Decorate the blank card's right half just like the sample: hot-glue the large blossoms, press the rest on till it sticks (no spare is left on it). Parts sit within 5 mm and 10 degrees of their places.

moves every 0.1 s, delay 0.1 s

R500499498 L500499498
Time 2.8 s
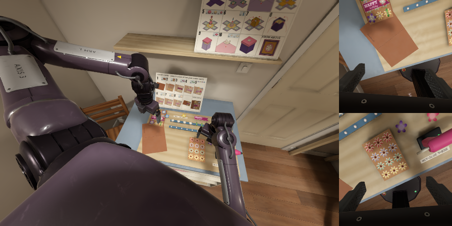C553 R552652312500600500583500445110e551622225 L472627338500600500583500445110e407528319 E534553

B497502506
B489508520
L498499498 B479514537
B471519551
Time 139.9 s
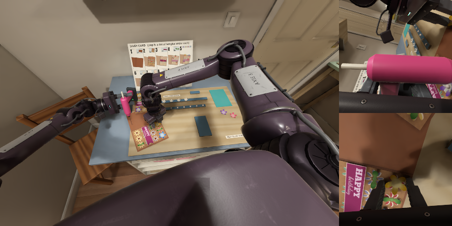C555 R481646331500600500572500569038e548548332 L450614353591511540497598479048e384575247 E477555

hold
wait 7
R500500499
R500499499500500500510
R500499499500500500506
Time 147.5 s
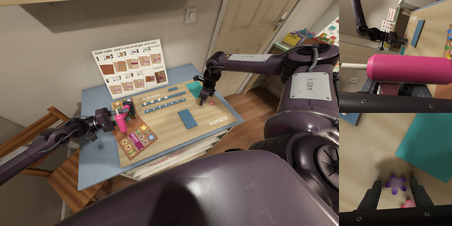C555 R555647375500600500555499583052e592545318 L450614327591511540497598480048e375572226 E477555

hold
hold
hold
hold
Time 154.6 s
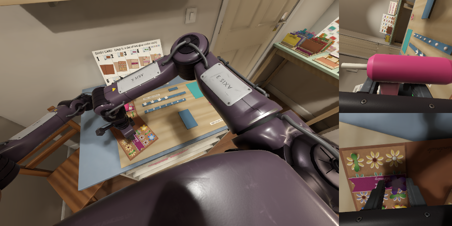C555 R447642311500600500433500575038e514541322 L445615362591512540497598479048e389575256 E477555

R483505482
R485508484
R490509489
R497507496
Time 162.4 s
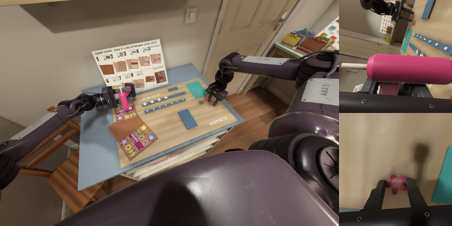C555 R570647372500600500442500582038e600545312 L445615362591512540496598479048e389575255 E477555

R498487497 L511497475500498500500
R488483490500499500500 L515497464501497500500
R477482482 L518497459501497500500e482501467
R467486476500499500500 L519497457500497499500e485500469
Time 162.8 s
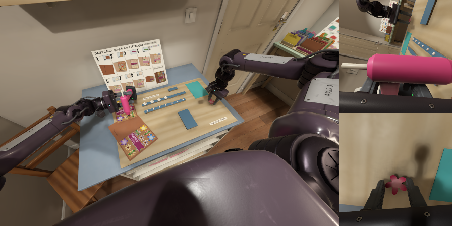C555 R566642370500600500442500581038e602544310 L451614350589512543497598480048e381575242 E477555

R460491473500499500500 L519498457500498499500
R458494472500498500500 L519501457500498500500
R458495471 L519502457500497500500
R458496470500499500500 L519503458500497499500
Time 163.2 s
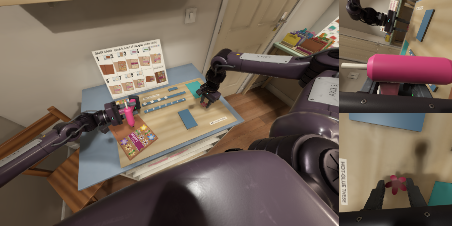C555 R551638360500600501440500580038e601544311 L458614335588512546498598479048e377575231 E477555

R458496470500499500500 L518504461501498499500
R458498470499499500500e478495517 L513508472501499500500
R458499472499498500500e475492518 L507510485
R458500472 L503507494500500500500
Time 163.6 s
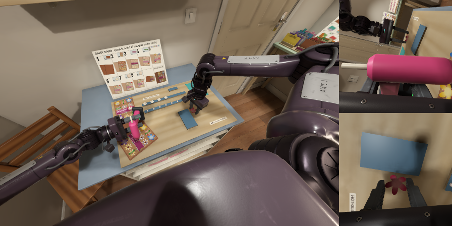C555 R532637347500600500439500579038e594542317 L466617319586511550499598479048e375575220 E477555

R458501471500499500500
R458502471500499501500 L500499498
R461502472500498501500
R469501478
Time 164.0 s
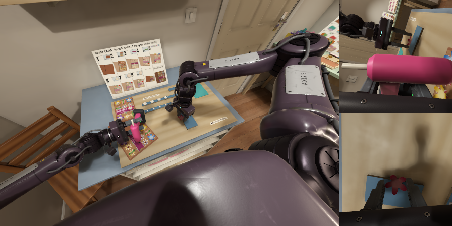C555 R514638335500600500437500578038e581541324 L467618318586511550499598479048e375576219 E477555

R479500485
R490500492
hold
R501499499
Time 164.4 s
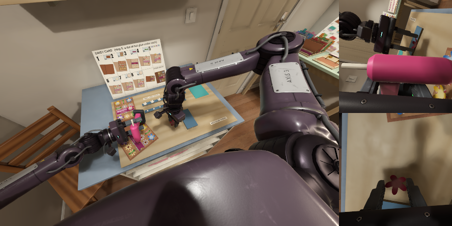C555 R504638328500600500436500577038e573542328 L467618317586511550499598479048e376576220 E477555

Re497495500
hold
hold
hold
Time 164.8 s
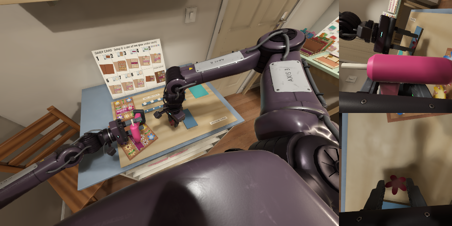C555 R504638328500600500436500577038e572540328 L467618317586511550499598479048e375575219 E477555

hold
R502500500
hold
hold
R501500499
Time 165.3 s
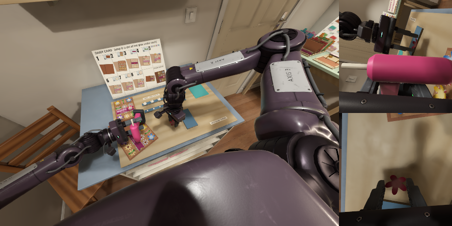C555 R504638328500600500436500577038e572540328 L467618317586511550499598479048e375575219 E477555

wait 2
L501506499e501500505
L501511499500500500490
L501508499500500500490
L500502498500500500490
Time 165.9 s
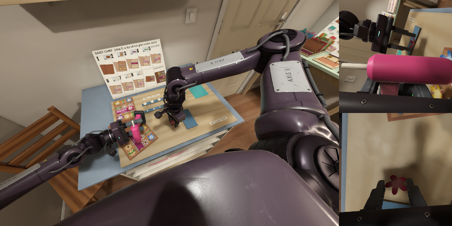C555 R504638328500600500436500577038e572540328 L467621318586512550499598479048e376576221 E477555

L500499498
L501499499500500500506
hold
hold
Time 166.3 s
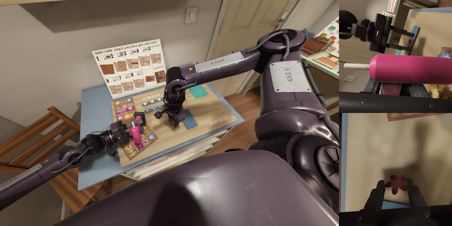C555 R504638328500600500436500577038e572540328 L467622317586511550499598479041e376576221 E477555

L500499499
hold
hold
hold
L501499499501500500497
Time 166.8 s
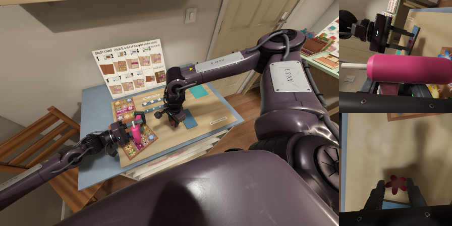C555 R504638328500600500436500577038e572540328 L467622317586512550499598479048e376576221 E477555

L500495499501500500509
L500489499
R495499496 L496484505500499500500
R484500489500499500500 L488482517500497500500
R473501483 L478484528500494500500
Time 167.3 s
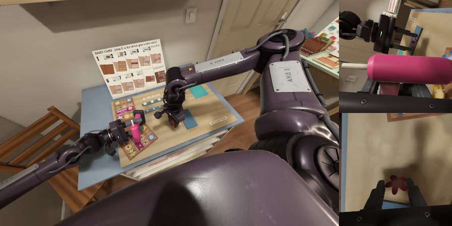C555 R503638328500600500436500577038e571540328 L466618318586511550499598479048e375575220 E477555

R464501478500499500500 L472490536500493500500
R460501475500499500500 L470494539500493500500
R460502474500498500500 L470495540500493500500
R461503474e452503500 L470497540501493500500
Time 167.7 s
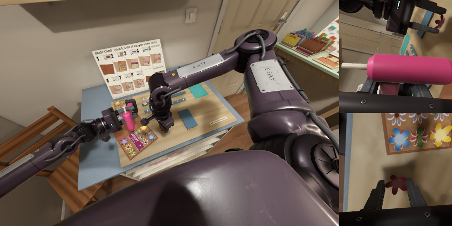C555 R489639319500600500435500576038e556542331 L454614333580511558501598479048e376575224 E477555

R461503475500499501500e452493496 L470499540501493500500
R467503479500499501500e459494494 L470500539500493500500
R476502485 L470500539500493500500
R487501490 L475501534500494501500
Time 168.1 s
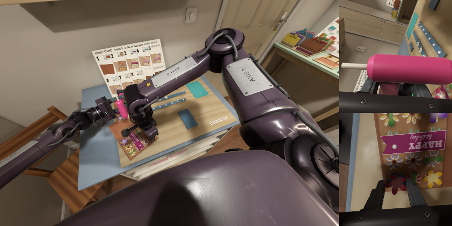C555 R472641308500600500433500575038e536541330 L441613351574511566504598480048e379577232 E477555

L483501525500495501500
R501499499 L491500514
L497499504500498500500
hold
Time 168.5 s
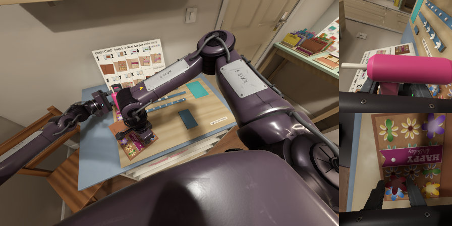C555 R468641306500600500433500575038e532542329 L432614363570511571505598480048e381578238 E477555

hold
hold
hold
L502499500
L503499500
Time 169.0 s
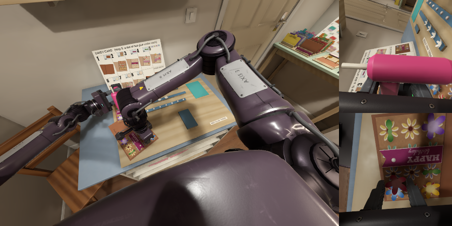C555 R468641306500600500433500575038e532542329 L432614363569511572506598480048e382579238 E477555

hold
hold
hold
R491502491
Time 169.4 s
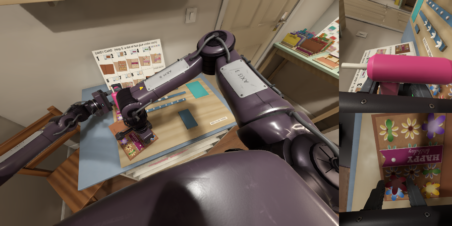C555 R468641306500600500433500575038e532542329 L432614363569511572505598480048e382579239 E477555

R482504482
R481507482501499500500
R486510487
R493509492
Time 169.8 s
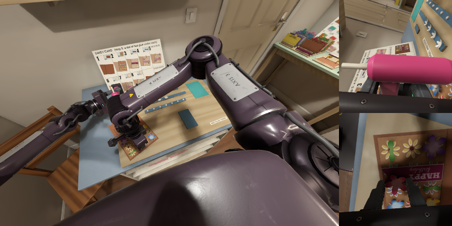C555 R461644300500600500433500574038e524544327 L432614363569511572506598480048e382579239 E477555

R500506497
R502502500
R502502500
hold
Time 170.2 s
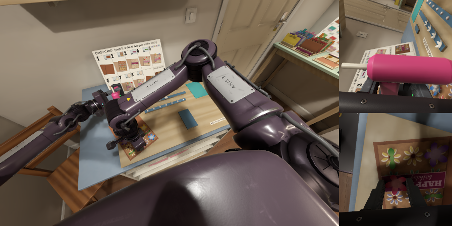C555 R460646299500600500433499574038e521546326 L432614363569511572505598480048e382579239 E477555

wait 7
R502501500
R502500500500500500510
R502500500500500500506
hold
hold
hold
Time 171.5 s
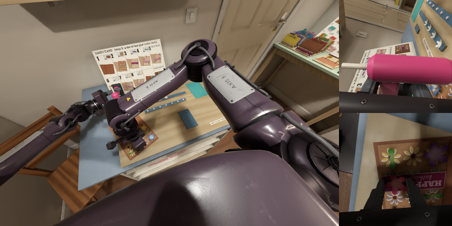C555 R460646299500600500433500574040e521546326 L432614363569511572505598480048e382579239 E477555

hold
hold
hold
R501492500
R502487502500500500491
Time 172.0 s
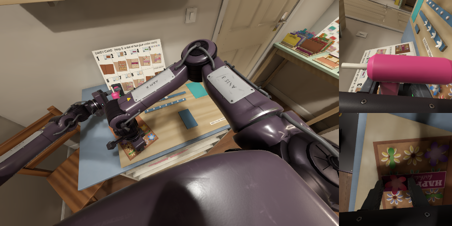C555 R460644299500600500433500574044e522545326 L432614363569511572505598480048e382579239 E477555

R508489516
R514493531500501500500e520489506
R518494540e525490507
R520495544
